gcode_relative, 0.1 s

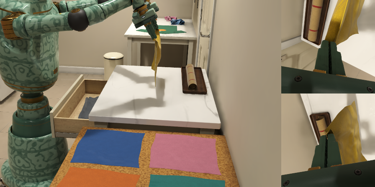R 697 -101 1128, 48 0 -88, -88 -1 -48, 2. L 690 144 1128, 47 1 -88, -88 -1 -47, 2. Base. Camera 791 -1621 1461, -9 92 -38, 99 11 2

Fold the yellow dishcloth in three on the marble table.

T1 G91 G1 X4.1 Y0.2 Z-6.0 A0.0 B0.0 C0.0 S0.1
T2 G91 G1 X3.8 Y1.1 Z-3.0 A0.0 B0.0 C0.0 S4.4
